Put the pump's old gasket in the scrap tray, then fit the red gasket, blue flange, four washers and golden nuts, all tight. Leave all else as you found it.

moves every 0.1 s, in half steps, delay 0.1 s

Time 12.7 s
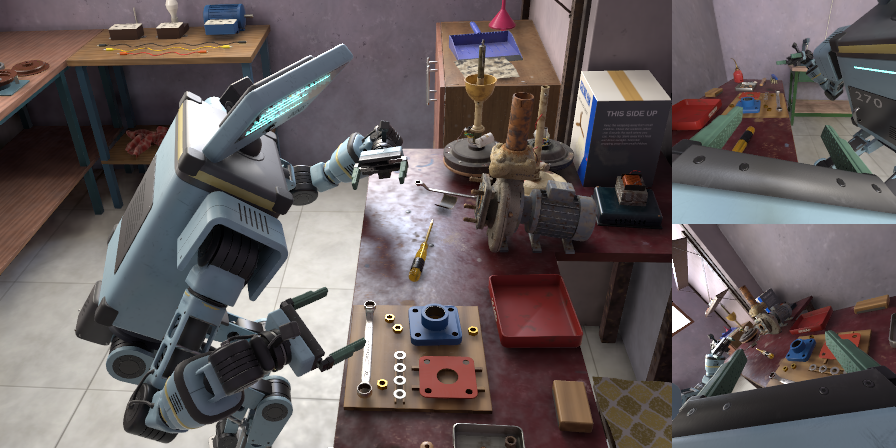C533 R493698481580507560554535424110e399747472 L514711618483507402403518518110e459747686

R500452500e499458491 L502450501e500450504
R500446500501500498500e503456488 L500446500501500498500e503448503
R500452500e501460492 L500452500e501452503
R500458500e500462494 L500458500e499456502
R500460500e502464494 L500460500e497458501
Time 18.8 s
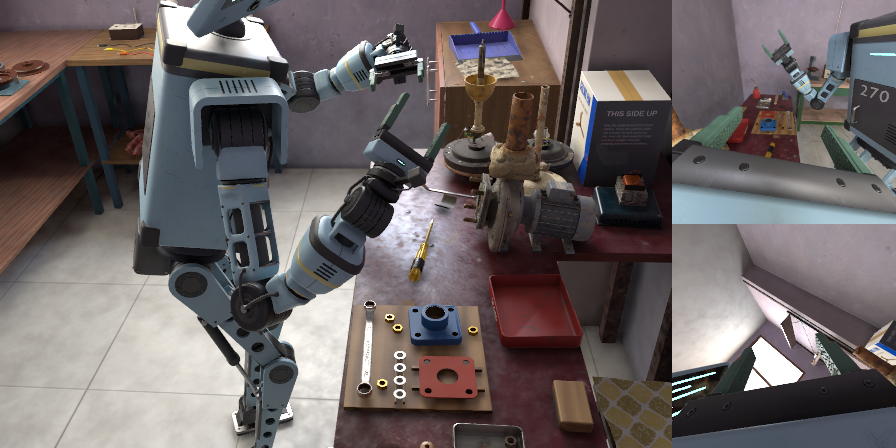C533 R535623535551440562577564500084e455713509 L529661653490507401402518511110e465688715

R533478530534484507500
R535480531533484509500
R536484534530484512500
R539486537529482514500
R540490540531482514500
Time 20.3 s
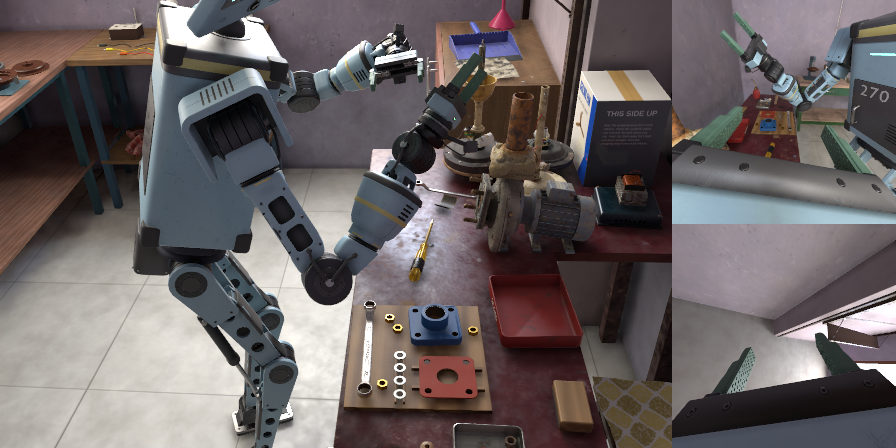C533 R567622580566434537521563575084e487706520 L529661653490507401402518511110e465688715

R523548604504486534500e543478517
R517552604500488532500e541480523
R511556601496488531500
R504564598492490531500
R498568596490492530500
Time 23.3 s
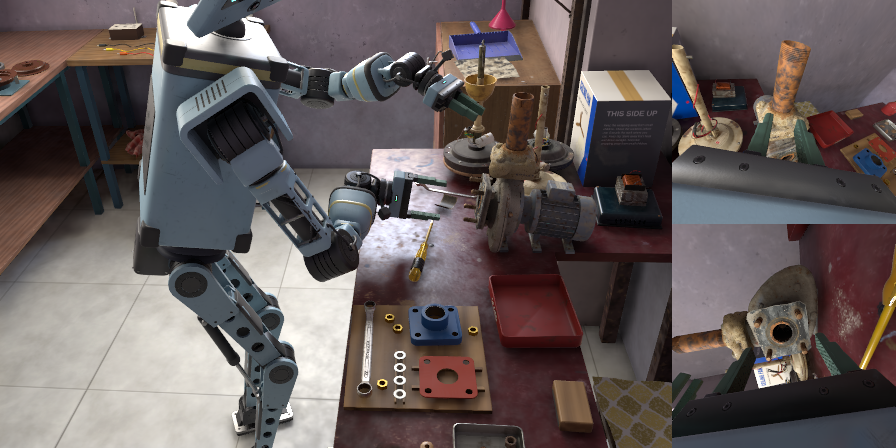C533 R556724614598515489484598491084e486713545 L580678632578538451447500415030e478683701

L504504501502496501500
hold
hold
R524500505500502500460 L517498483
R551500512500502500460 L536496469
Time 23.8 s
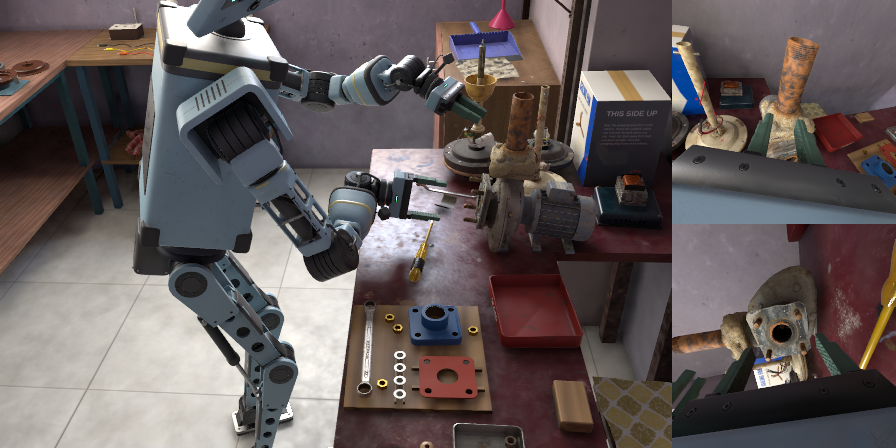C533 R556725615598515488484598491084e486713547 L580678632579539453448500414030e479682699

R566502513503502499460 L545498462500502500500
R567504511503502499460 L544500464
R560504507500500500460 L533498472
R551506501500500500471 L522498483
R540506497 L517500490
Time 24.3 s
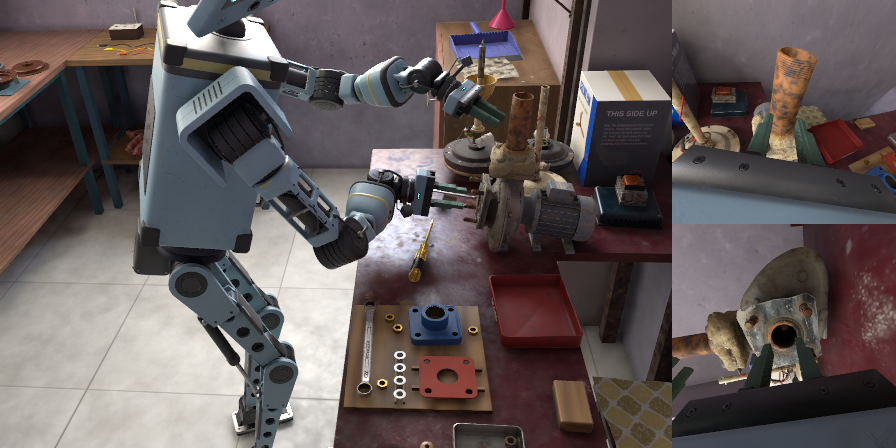C533 R573725617598514487485599492017e492709553 L591678623578539452447500415030e486677689

R527504496 L514500491
R520502497
R516502498 L503500499
R509502499
hold
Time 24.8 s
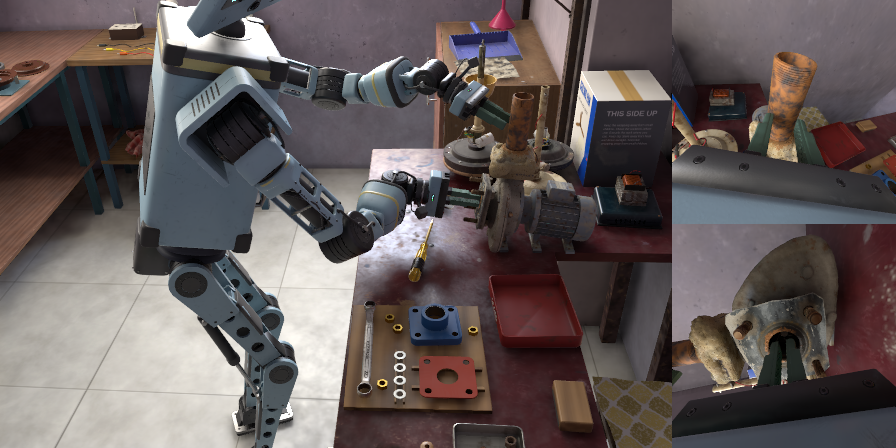C533 R580726616598514486485599492009e494707554 L593678622578539452448500415030e487676687

hold
hold
L501500498
L505500498
L509500495
L509500495
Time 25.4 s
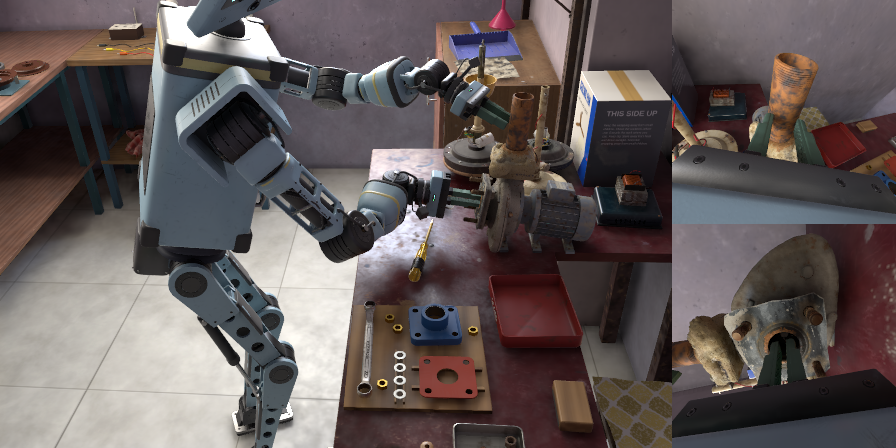C533 R580726616598514487485599493009e494707554 L594678622579539452448500415031e487675686

L507500492
L510500491500500500497
L499500497500500500509
L498500499
hold
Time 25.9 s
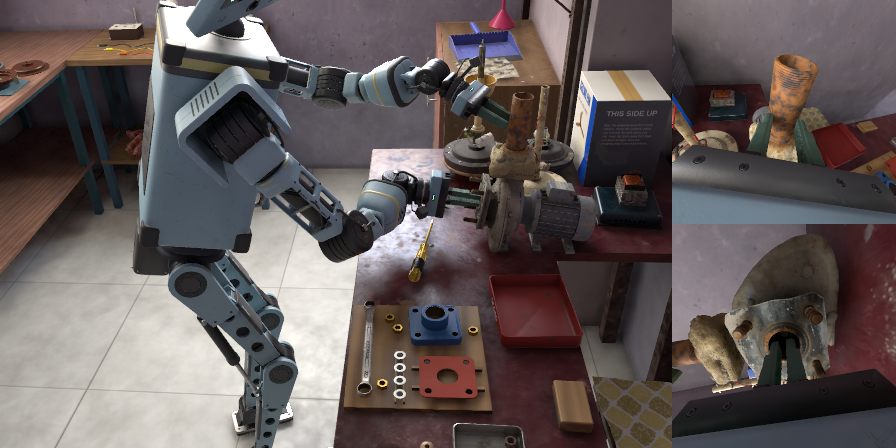C533 R580726616598514486485599492009e494707554 L595678622579539452448500415031e487675686

L501500498500500500497
hold
L501500496500502500490
R501500498500500500515
L503500493500500500509
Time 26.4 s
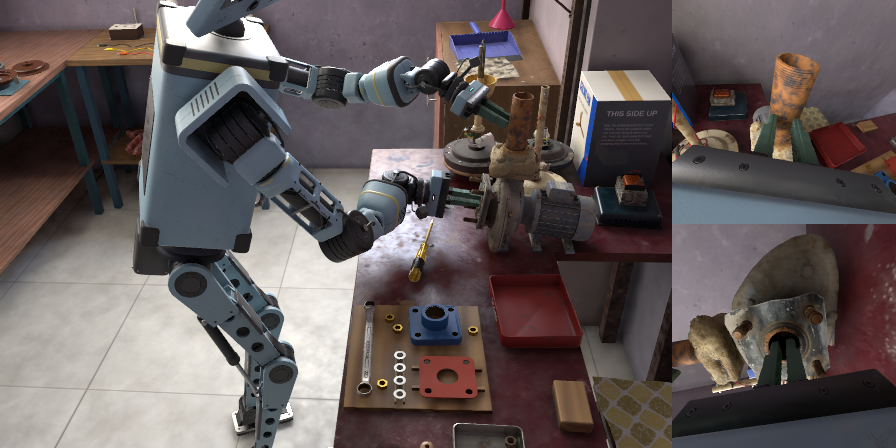C533 R579726617598514487485599492013e494707554 L594678622578539452448500415021e487675686

R503502499
R503500499
hold
hold
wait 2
R505500498500500500490
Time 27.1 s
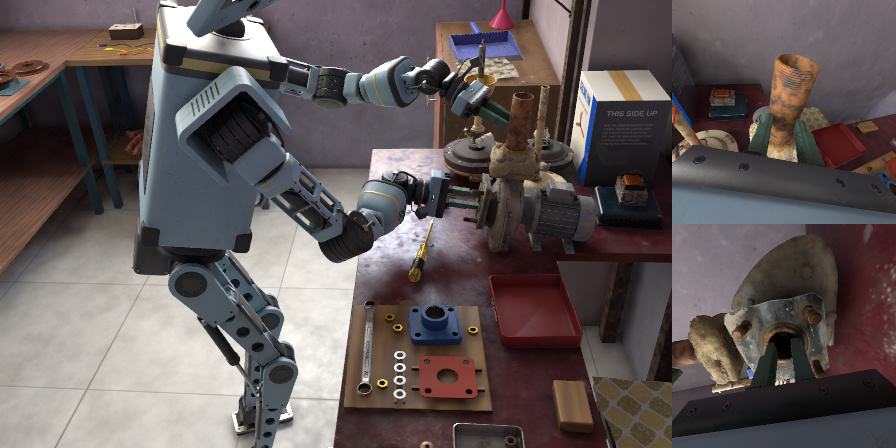C533 R579726617598514487485599492020e494707554 L594677622579539452448500414030e487675686

hold
hold
hold
hold
R503500499
R505502498500500500514
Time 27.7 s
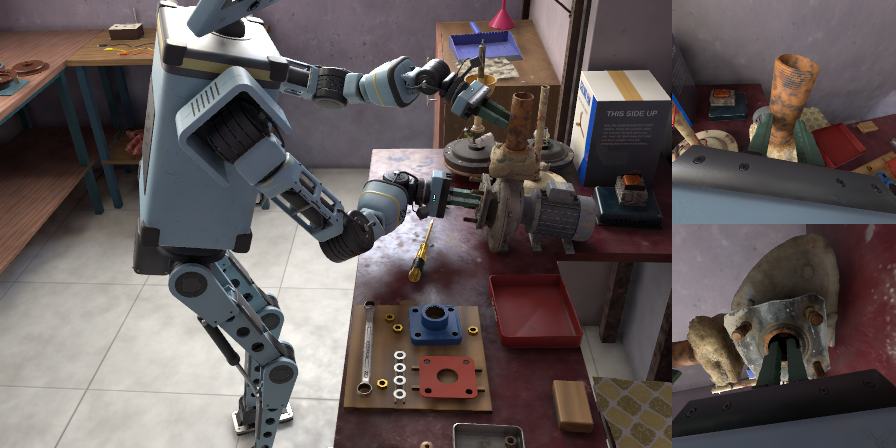C533 R580726616598514487485599492010e494707554 L594677622579539452448500414030e487675686

R504502500
hold
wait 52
R503500499500500500494
hold
hold
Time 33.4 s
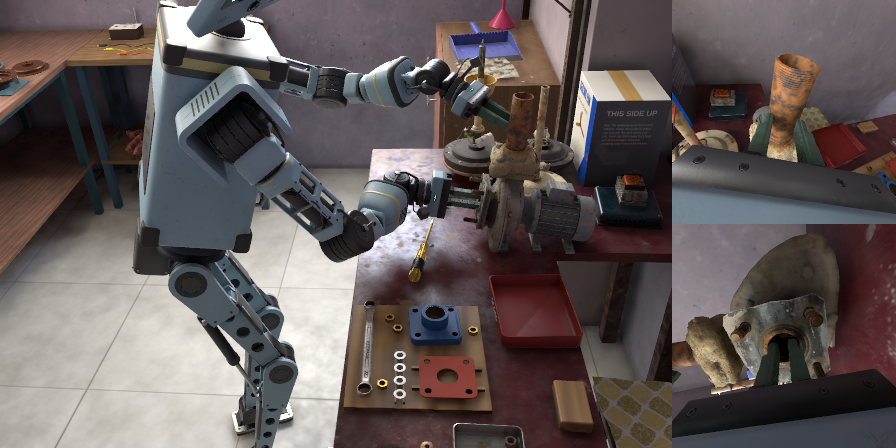C533 R580726616598514486485599492008e494707554 L594677622579539452448500414030e487675686

hold
hold
R498500499
R498500499500500500516
R498500499
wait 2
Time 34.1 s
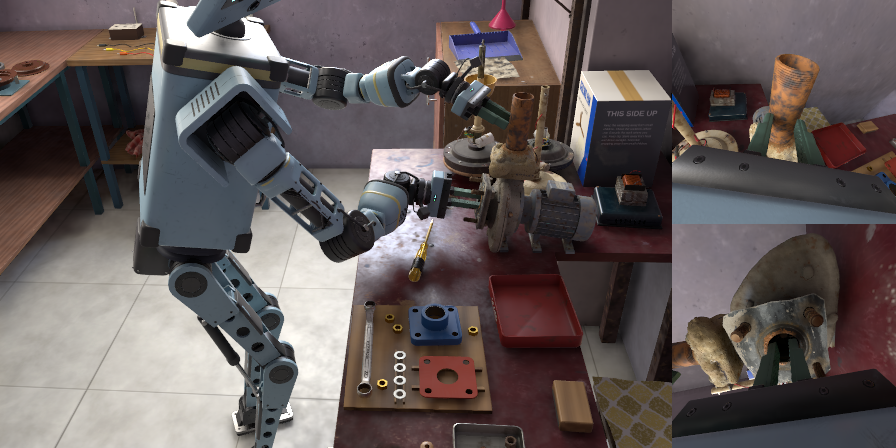C533 R580726616598514486485599492015e494707554 L594678622579539452448500414030e487675686

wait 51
R500500500500500500494
hold
hold
hold
hold
R498500499
R498500499500500500516
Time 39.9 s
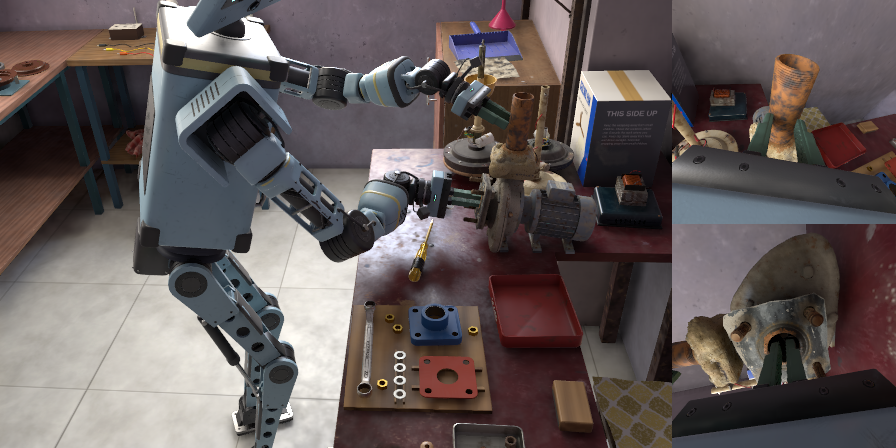C533 R580726616598514486485599492008e494707554 L594678622579539452448500414030e487675686

hold
hold
hold
hold
hold
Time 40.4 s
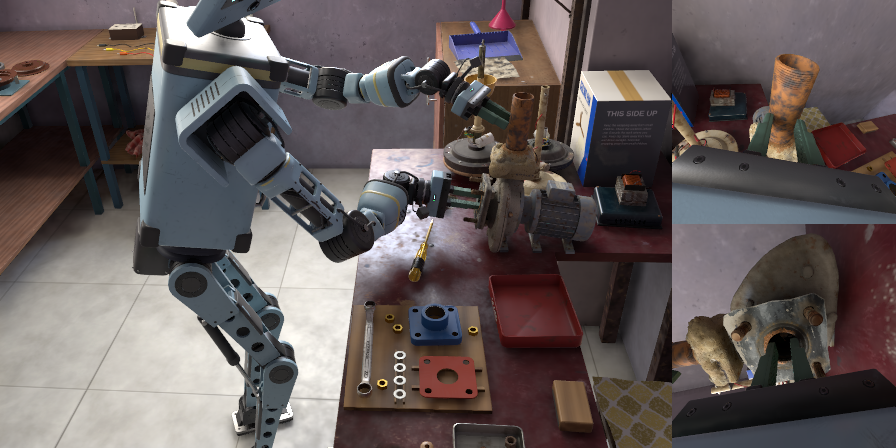C533 R580726616598515486484598492019e494707554 L594678622579539452448500414030e487675686

hold
hold
hold
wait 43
R494500500 L501502496
R489498500 L504502495
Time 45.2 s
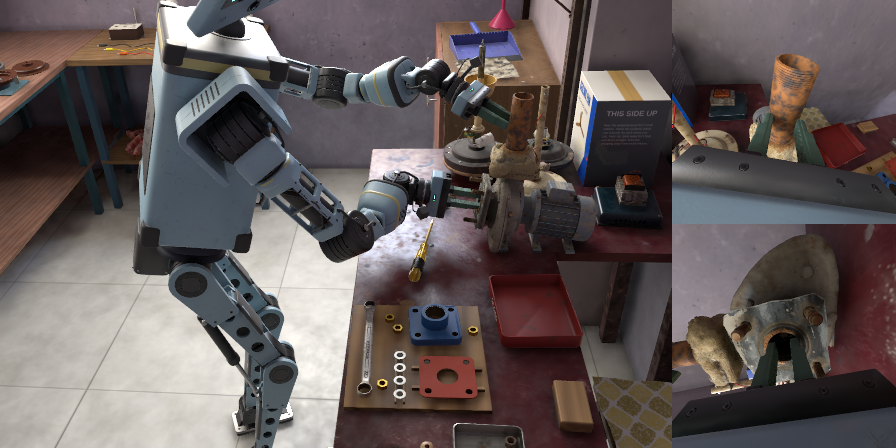C533 R580726616598515486484598492019e494707554 L595678622579539452448500414031e487675686

R485498500 L504500495
R478496502 L506500496
R482498502 L508500497
R491500501 L509500495
R496500500
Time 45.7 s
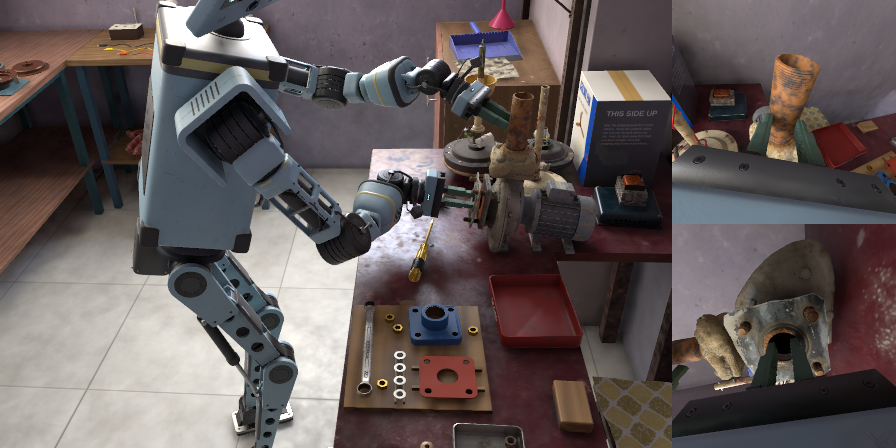C533 R576726617598514487485599492019e493708554 L595678622578539452448500415032e488674685

hold
hold
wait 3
R505502498
hold
hold
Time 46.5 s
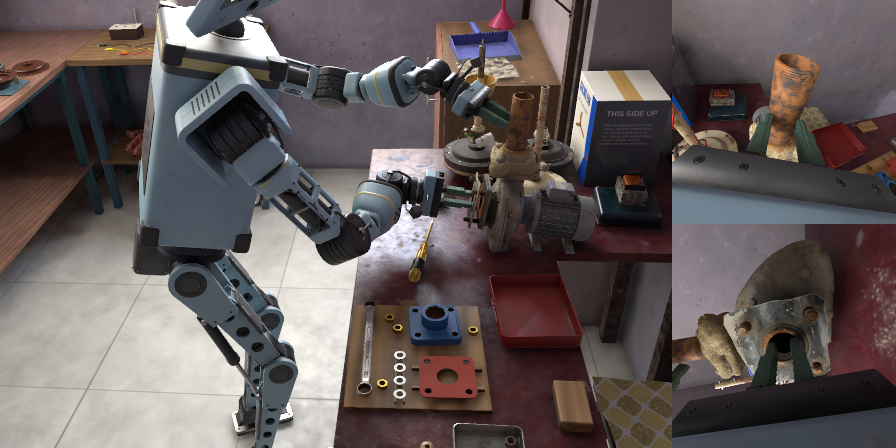C533 R576726617598514486485599492019e493709554 L595678622578539452448500415032e488674685

hold
R487498501 L488500508
R469496503 L468500520
R459494505 L453502531
R469496503 L458498529
R511500500 L513500488
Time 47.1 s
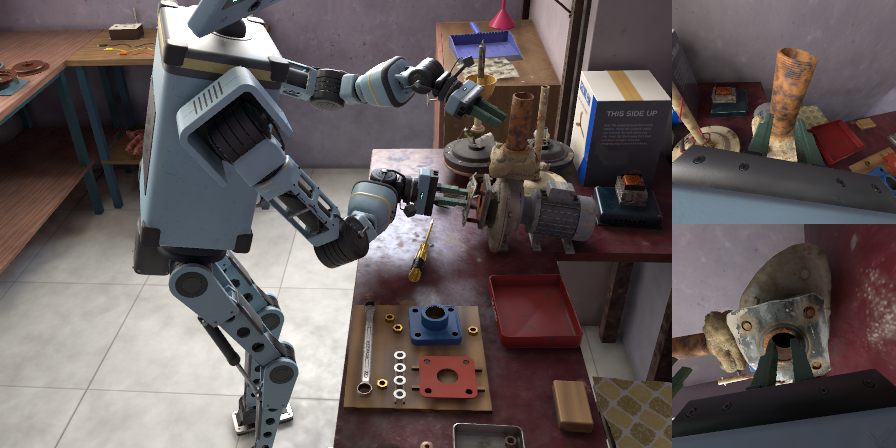C533 R569725618598514487485599492019e490710552 L587678627579539452448500415030e483679694

R524500499
hold
hold
hold
hold
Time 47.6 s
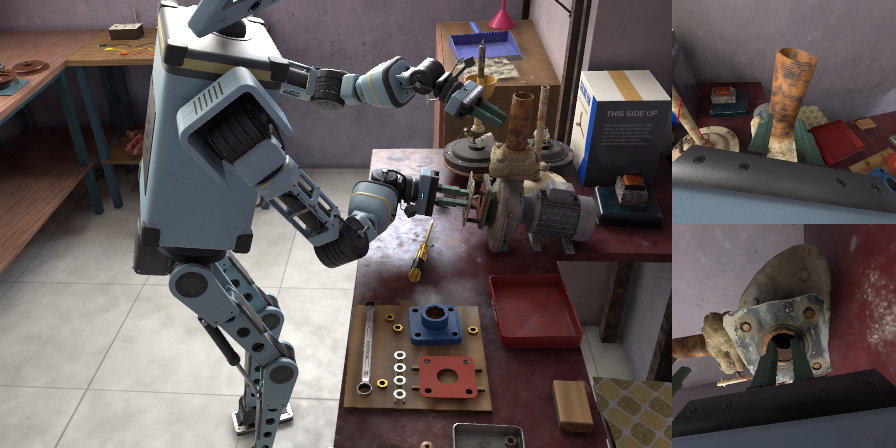C533 R572725618598514486485599492019e491710553 L591678624578539452448500415030e485677690

hold
R486498503 L480502513500500500540
R469494503 L457500528500500500540
R461492500499498502500 L445498536500500500540
R464488488500498504500 L442494537500500500540
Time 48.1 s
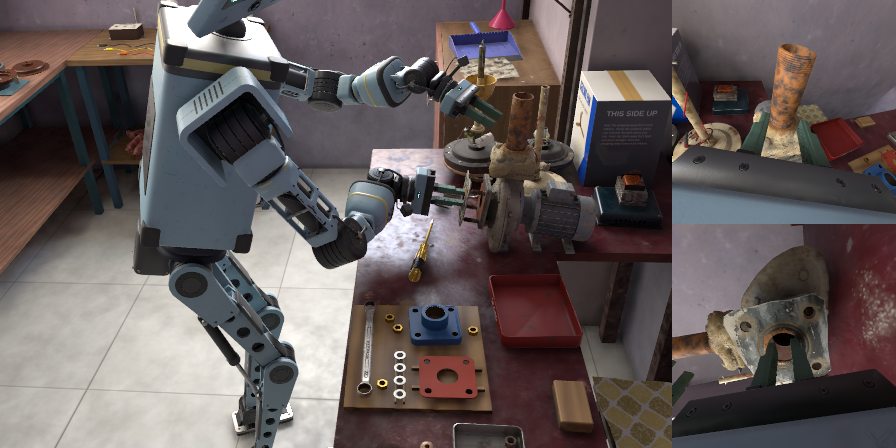C533 R568724618598514487484598492019e489711552 L585678628578539452448500415054e481681697

R467484463504496512500 L443492542500500500529
R472478441505496519500 L440484549
R472472424505494526500e496494412 L434472558
R472470414503494529500e497486404 L431460565
R479472408505494532500e497478404 L430458569
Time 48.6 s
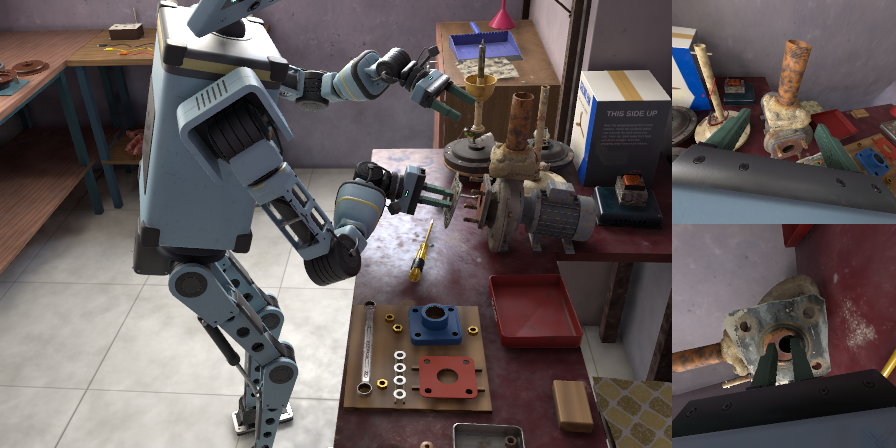C533 R559719604595531492468595494019e486711532 L568673641579539452448500415090e470684713

R487478407506494535500 L429456571
R505486407506496535500 L429456571
R518496410506498535500 L429456571
R532504414503500536500 L429456571
R541508417503502536500 L429456571e432462568
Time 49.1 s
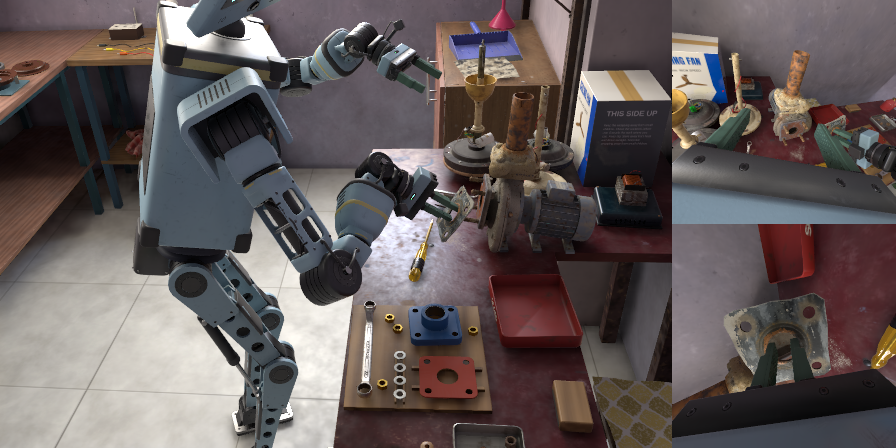C533 R559715579580560498440580497019e487701510 L548661660579539452448500415090e454679731

R549512420503502536500 L432458568
R554518423505502536500 L436460565
R560520425505504536500 L450466551
R562522426503504536500 L466476536
R564522426500504537500 L484488518
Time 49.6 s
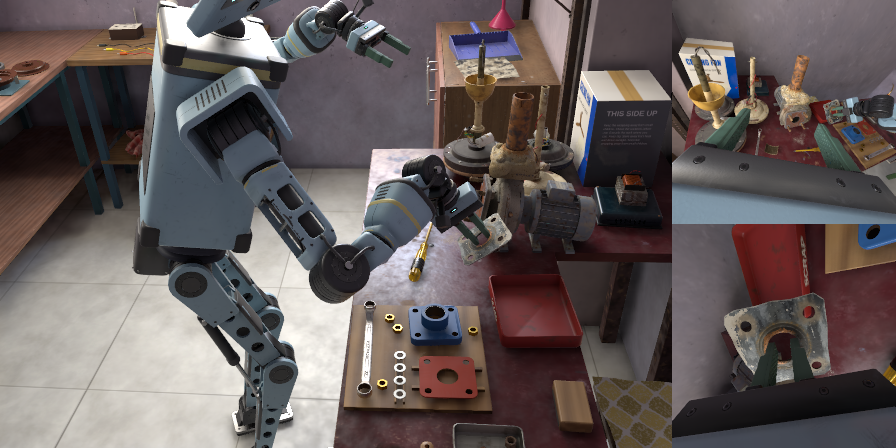C533 R576720556553585498415553501019e494691504 L531650676579539452448500415090e438670744

R564522426501504535500 L495496507
R562522430504502534500
R558520435503502531500
R546514449500504526500
R529510464499502519500
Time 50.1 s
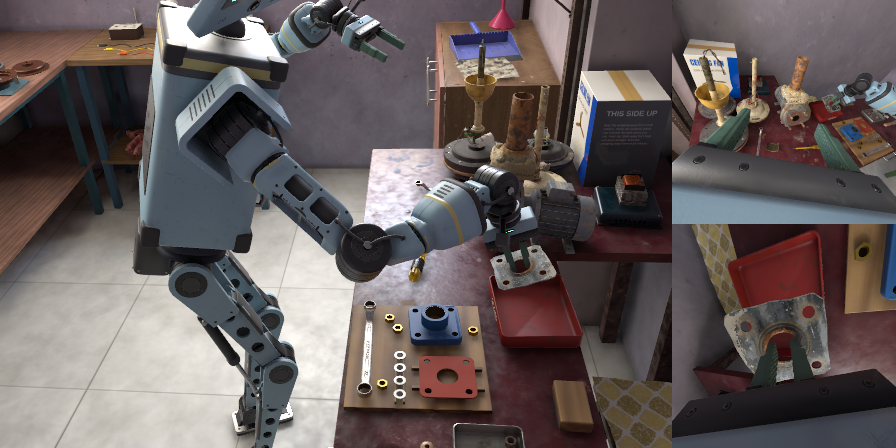C533 R591724539527596499404527504019e507683511 L530650677578539452448500415090e437669745

R514506480
hold
hold
R500500500500502500500
hold
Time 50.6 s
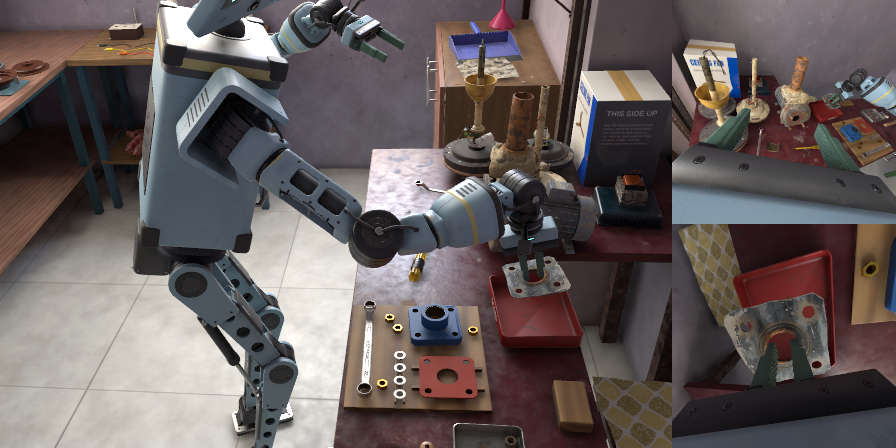C533 R593725535521598499402521504019e509681513 L530650677578539452448500415090e437669745

R502500501500500500500
hold
hold
R500520500
R500540500
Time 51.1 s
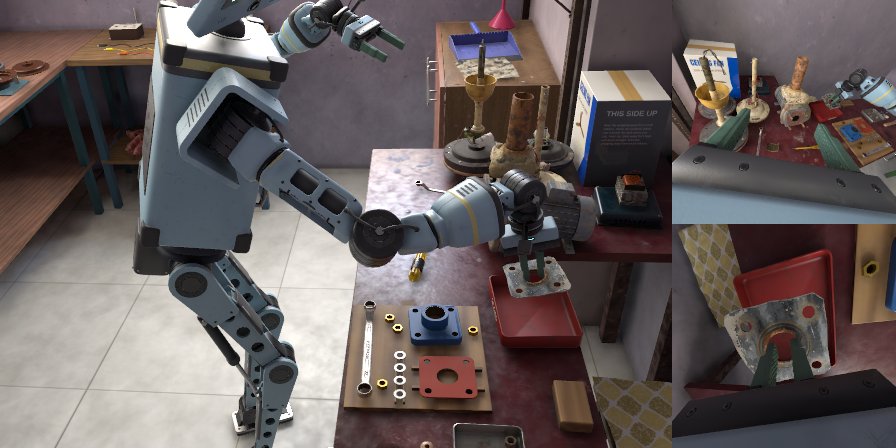C533 R594728535521598499402521505019e509681513 L530650677578539452448500415090e437669745

R498558499
R500562500
R500556500
R500542500 L500500500
R498534499
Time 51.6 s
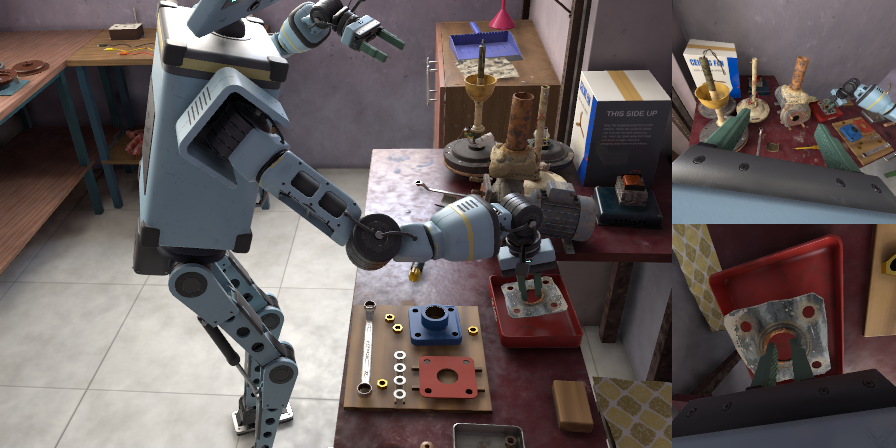C533 R594741535521598499402521505019e508685516 L530650677578539452448500415090e437669745

R498530499499500502500
R500528500
R502524501
R500514500
hold
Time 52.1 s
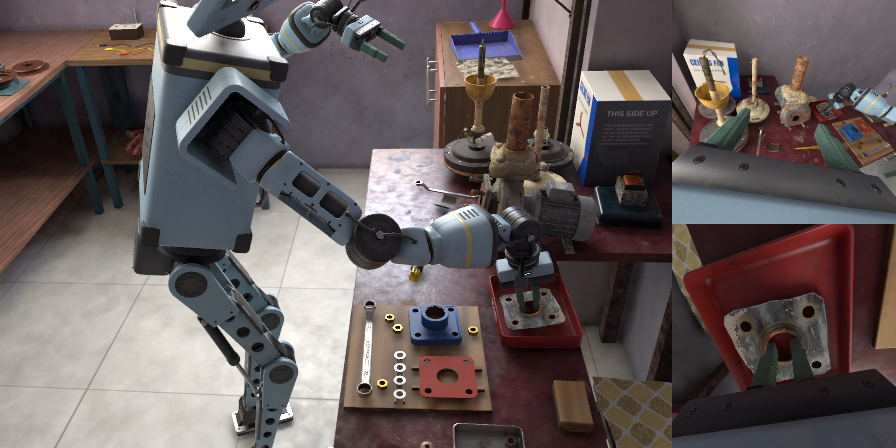C533 R594748535520598499402520505019e508687519 L530650677578539452448500415090e437669745

hold
R500500500498500499490
hold
R500500500
hold
hold
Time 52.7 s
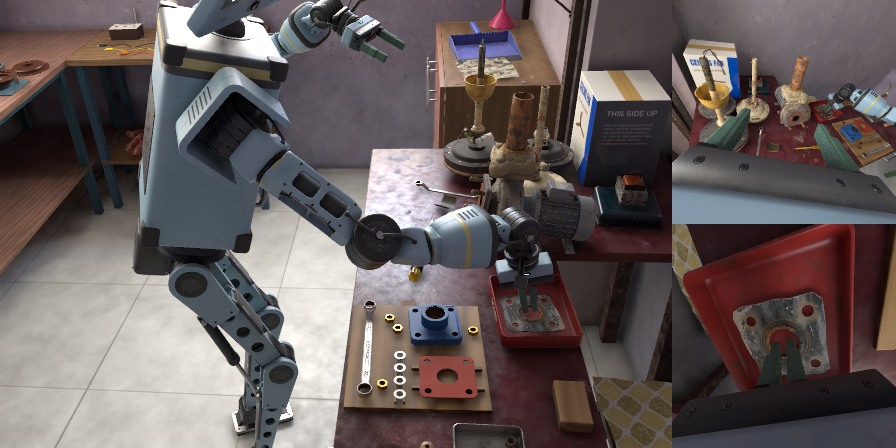C533 R594748535521598498402521504008e508687519 L530650677578539452448500415090e437669745

hold
hold
R500500500500500500503
R498500499500500500503
R498500499500500500503
R500500500500500500497
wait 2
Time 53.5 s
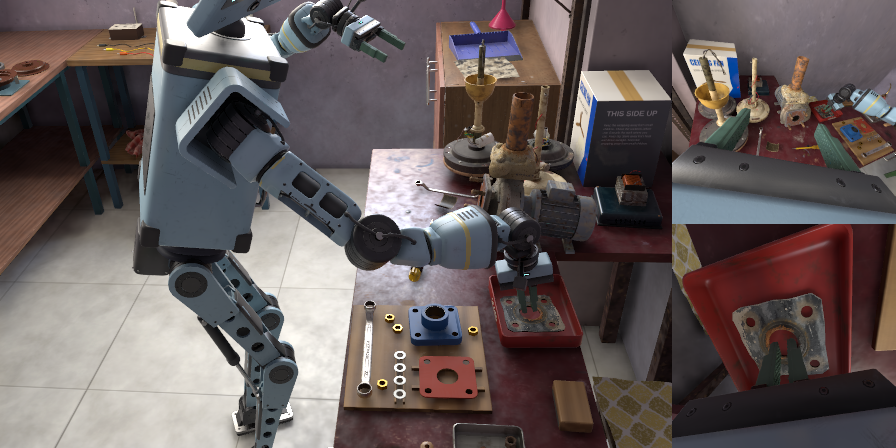C533 R594748535521598498402521504007e508687519 L530650677578539452448500415090e437669745

hold
hold
R500474500
R498448499502500501540
R496434494503504499540
R485438488503508497538
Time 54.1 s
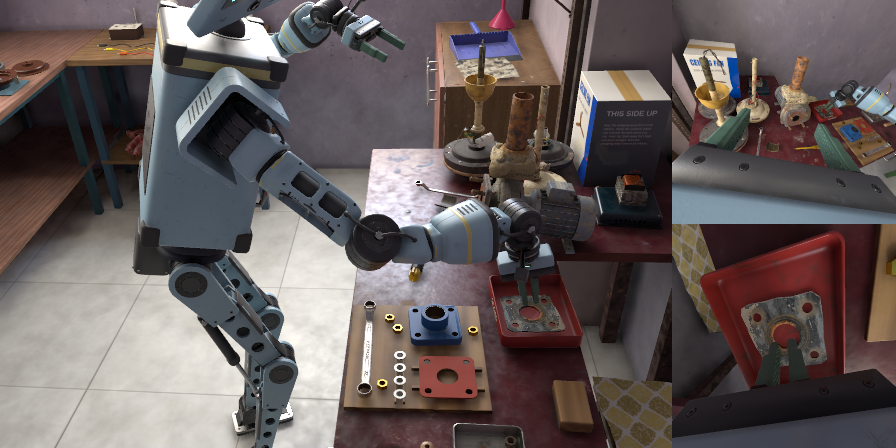C533 R593739535521598499402521505026e507685515 L530650677578539452448500415090e437669745

R466456472505516493500
R449480456508526490500
R438498445511532489500
R434504444513534488500
R432508443511536487500
